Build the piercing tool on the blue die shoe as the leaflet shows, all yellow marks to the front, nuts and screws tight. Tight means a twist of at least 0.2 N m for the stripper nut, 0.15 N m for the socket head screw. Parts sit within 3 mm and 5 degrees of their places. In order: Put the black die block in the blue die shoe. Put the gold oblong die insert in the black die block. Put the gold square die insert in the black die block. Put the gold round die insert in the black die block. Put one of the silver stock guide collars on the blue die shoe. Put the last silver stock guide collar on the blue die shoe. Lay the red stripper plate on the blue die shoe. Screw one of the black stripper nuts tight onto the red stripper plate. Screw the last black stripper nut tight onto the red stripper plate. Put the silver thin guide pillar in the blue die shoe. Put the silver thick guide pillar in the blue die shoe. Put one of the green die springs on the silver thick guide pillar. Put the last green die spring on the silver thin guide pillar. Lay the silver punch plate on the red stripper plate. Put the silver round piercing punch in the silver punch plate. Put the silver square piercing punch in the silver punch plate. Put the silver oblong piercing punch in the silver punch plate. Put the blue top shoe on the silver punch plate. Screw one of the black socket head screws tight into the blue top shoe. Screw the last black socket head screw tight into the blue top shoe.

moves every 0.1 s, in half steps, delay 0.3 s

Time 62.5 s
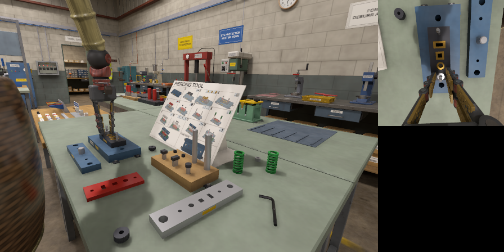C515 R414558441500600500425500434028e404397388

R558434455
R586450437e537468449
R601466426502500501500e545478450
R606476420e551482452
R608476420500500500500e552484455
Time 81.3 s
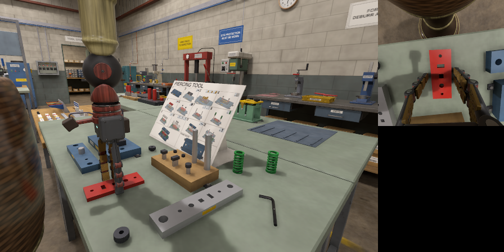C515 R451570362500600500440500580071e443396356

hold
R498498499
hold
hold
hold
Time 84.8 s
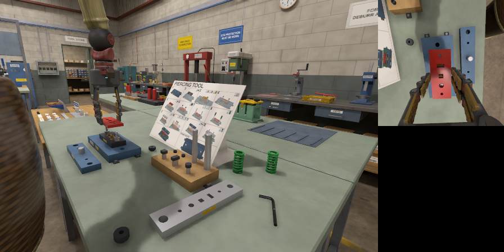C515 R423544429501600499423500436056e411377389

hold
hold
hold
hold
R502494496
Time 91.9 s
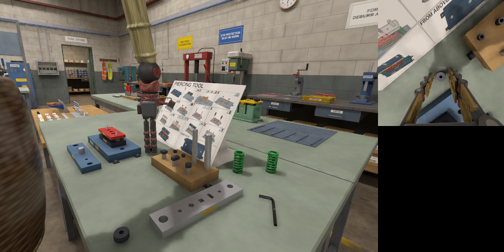C515 R464570426500600500505500400042e443402394

hold
hold
hold
hold
hold
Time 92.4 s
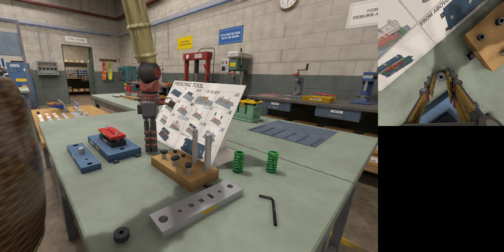C515 R464570426500600500505500400026e443402394

R499486497
R498472499
R491454501500496500500
R479440504500494500500
R456430511500488500500
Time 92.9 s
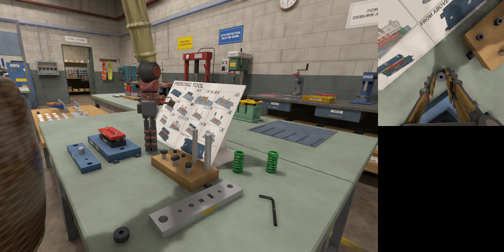C515 R464568426500600500505500400025e443401394

R431428518500478500500
R408436526500470500500
R395444531499464502500
R390454533499460502500
R391460531499458502500
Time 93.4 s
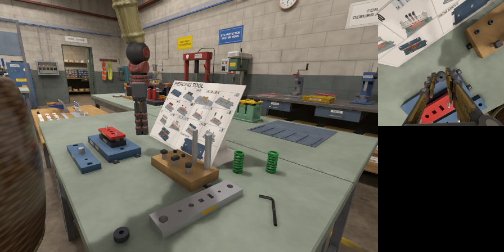C515 R452552430501600500518500402025e432388390

R394472528499462502500
R404484526501468503500
R427508519501476503500
R451524512501486503500
R476528505501494503500
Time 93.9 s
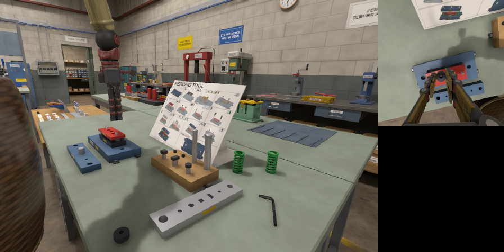C515 R423542439501600500551499414025e411379391

R495520502
R502508496
hold
R500498496500500500500
hold
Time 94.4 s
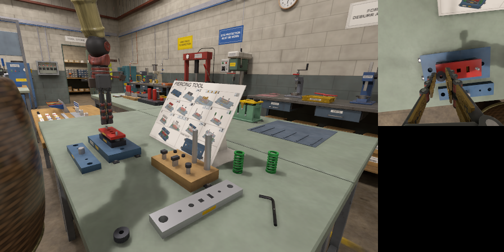C515 R414547442500600500559500420025e405383396

hold
R501498498
R500500496
R500502496
R500502496
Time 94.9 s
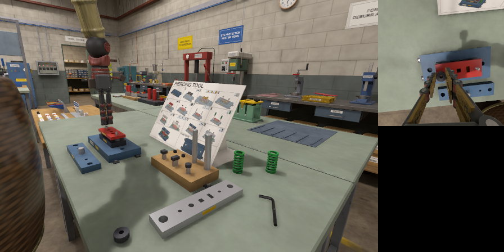C515 R414548441500600500559500420025e405383396

R501500498
R501500498
R501502498
R500502496
R500504496
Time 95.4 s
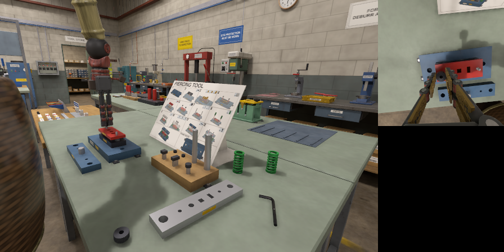C515 R414549441500600500559500420025e405384397

R500504496
R500502496
R500496496
hold
hold
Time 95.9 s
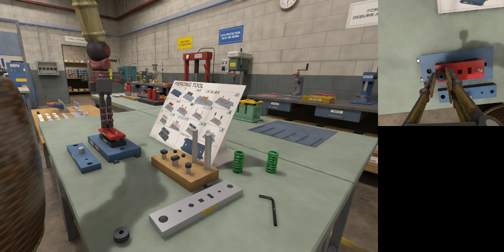C515 R414551441500600500559500420025e406385398

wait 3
R500496496500508500500
R500496496500548500500
R500496496499592502500
R500496496499612502500
R500496496501616503500
R500496496501616503500
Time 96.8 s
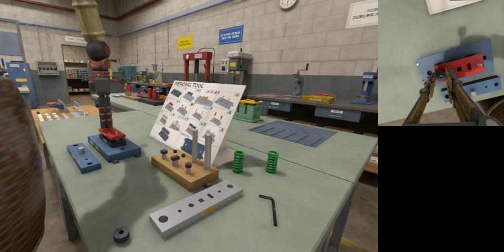C515 R414551441500600500538500408025e405385398

R500496496499618502500
R499496497500618500500
R499496497500618500500
R499496497501616503500
R499496497501616503500
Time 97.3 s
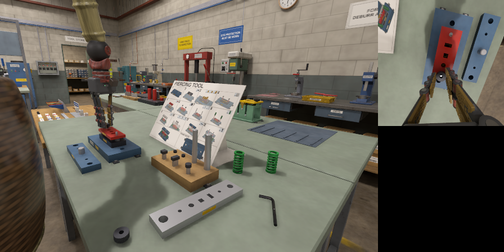C515 R414551441500600500436500423025e406385398

R499496497501618503500
R499496497502616501500
R499496497501616503500
R499496497501616503500
R499496497501616503500
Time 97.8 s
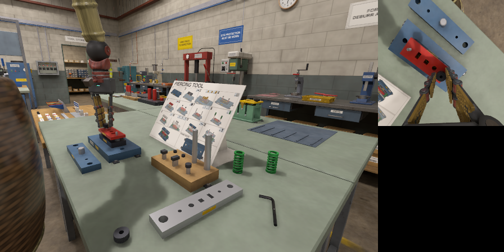C515 R414551441500600500402500522025e405386397

R499496497502616501500
R499496497502616501500
R499496497502616501500
R499496497502616501500
R499496497502616501500
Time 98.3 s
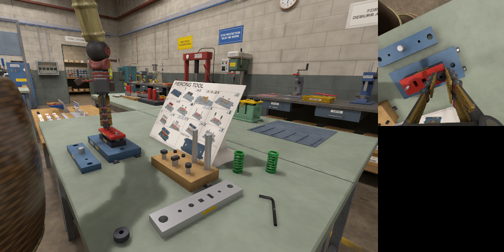C515 R414551441501600500464501593025e405386397

R499496497502616501500
R499496497504616502500
R499496497502616501500
R499496497502608501500
R500496496502568501500
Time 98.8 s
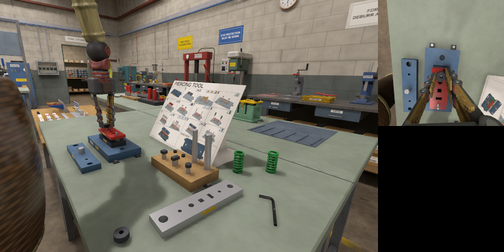C515 R414551441500600499574500567025e405386397

R500496496500524500500
R500496496500504500500
hold
R500496496500500500510
R500496496500498500508
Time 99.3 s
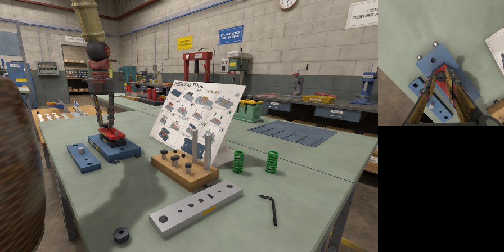C515 R414551441500600500599500511025e405386397

hold
hold
R501496498
hold
R503498499500492500500
R501496498500454500500
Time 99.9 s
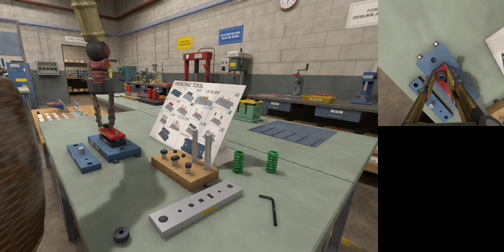C515 R413551441500600500599500511034e405386397

R502496496500412500500
R500496496500394500500
R499496497500390500500
R501496498500388500500
R501496498500388500500
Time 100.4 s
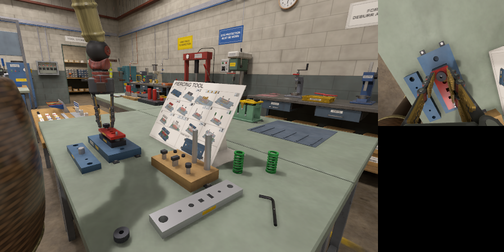C515 R414551441500600500590500544033e405386397

R502496496500390500500
R502496496501390498500
R502498496501390498500
R501496498500390500500
R501496498500388500500
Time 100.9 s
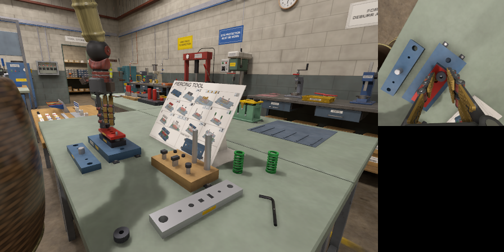C515 R414551441500600500508500600033e405386396

R501496498500388500500
R501496498501390498500
R501496498501390498500
R500498496500388500500
R500498496500390500500
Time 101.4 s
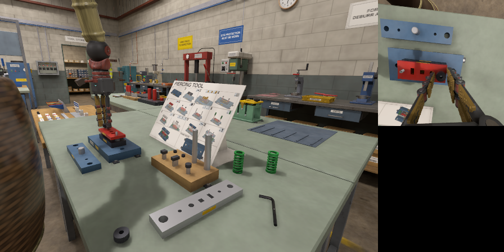C515 R414551441500600500417500556033e405386396

R501496498501390498500
R501496498501388498500
R500496496499388497500
R500498496498390499500
R499496497500390500500
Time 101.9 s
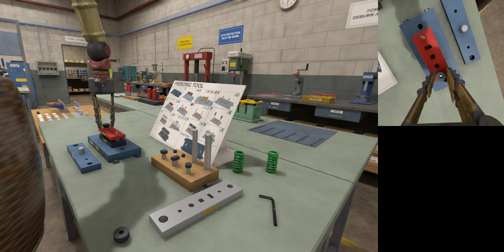C515 R414551441500600500410500457033e405386396

R501496498500390500500
R502496496500390500500
R502498496500388500500
R501496498501388498500
R501496498501398498487
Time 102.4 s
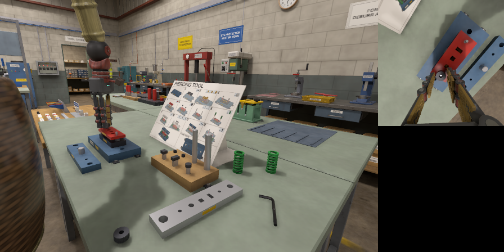C515 R414551441500600500492500400033e405386396

R499496497500436500500
hold
hold
hold
hold
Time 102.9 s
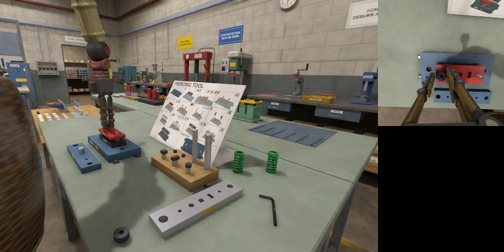C515 R414551441500600500573500432033e405387396

R501496498500506500500
R501496498502546501493
R501496498502588501504
R502496496500608500500
R502498496500610500500
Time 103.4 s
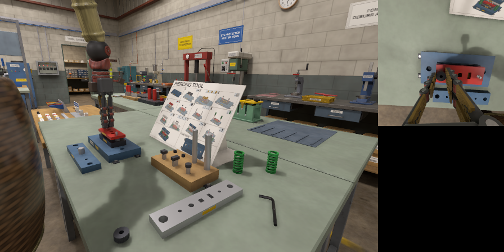C515 R414551441500600499574500432026e405387396

R502498496502610501500
R500498496502612501500
R500498496499612502500
R500498496499610502500
R500498496502610501500
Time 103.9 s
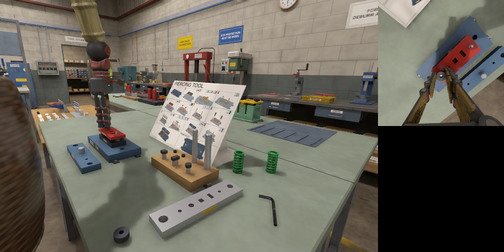C515 R414551441500600500487500401026e405387395

R500498496502612501500
R500498496499612502500
R500498496499610502500
R500498496502610501500
R500496496502612501500
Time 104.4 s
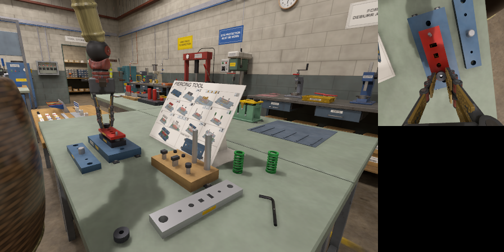C515 R414551441500600500408500462026e405387395

R500496496501612503500
R499496497499610502500
R499496497499610502500
R499496497502612501500
R499496497502612501500
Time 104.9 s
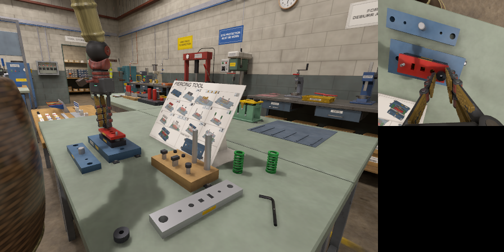C515 R414551441500600500421500561026e405387395

R499496497502610501500
R499496497501610503500
R499496497501612503500
R499496497502612501500
R499496497502610501500
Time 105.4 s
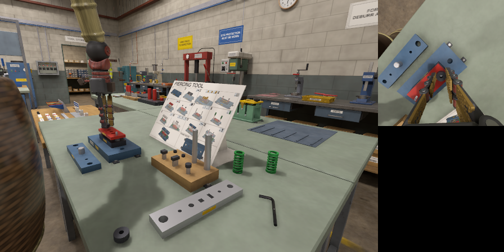C515 R414551441501600500502500600026e405387395

R499496497502610501500
R499496497500604500500
R499496497500566500500
hold
Re511494531
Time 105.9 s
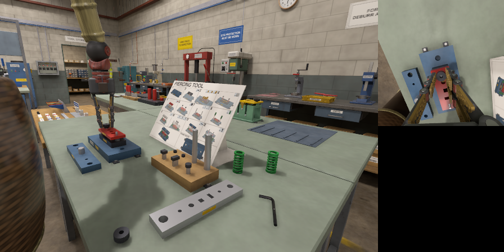C515 R414551441500600500592500539026e405387395

Re510496533
hold
hold
R501496498500500500510
R501496498500500500507
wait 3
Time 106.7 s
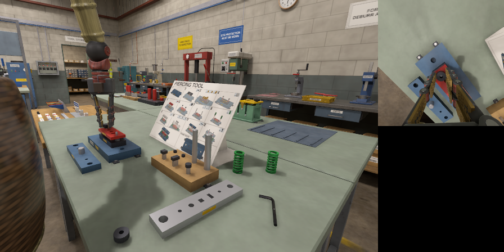C515 R414551441501600500599499510026e405387395

hold
R502498496502492501500
R500496496500452500500
R500496496500412500500
R501496498500394500500
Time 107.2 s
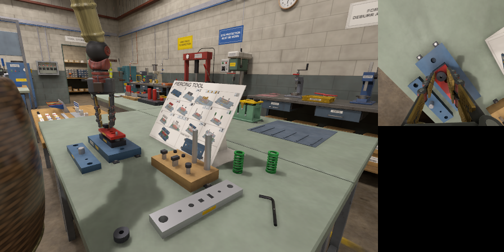C515 R414551441501600500599499511033e405387395

R502498496500390500500
R501496498500388500500
R499496497500388500500
R500496496501390498500
R502498496501390498500
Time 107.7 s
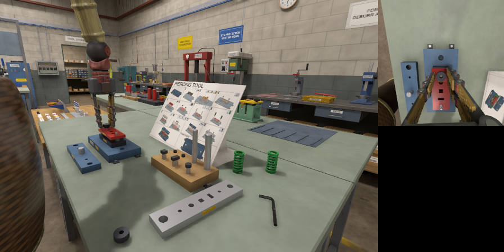C515 R414551441500600500565500576033e405387395

R502496496498388499500
R501496498498388499500
R501496498500390500500
R502498496500390500500
R502496496500390500500
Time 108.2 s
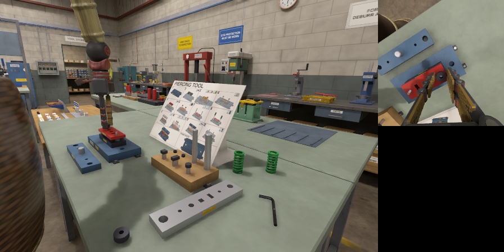C515 R414551441500600500466500594033e405387394

R501496498500388500500
R500496500501388498500
R501496498501390498500
R499496497500390500500
R499496497500390500500
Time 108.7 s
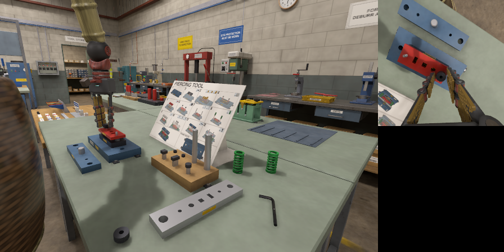C515 R414551441500600500402500518033e405388394

R501498498500390500500
R501496498501388498500
R502496496501388498500
R500496496500390500500
R500498496500390500500
